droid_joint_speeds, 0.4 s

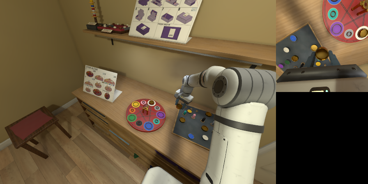R joints -21 32 95 0 52 40, 586 205 176, 1 0 -100, 32 95 0, 45. Torso joints 483. Base. Camera -6 197 743, 63 42 -65, 55 -83 0

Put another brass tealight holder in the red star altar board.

[-0.38, 0.11, -0.32, 0.00, 0.21, 0.14, 0.68, 0.000, 0.000, 0.000, 0.000]
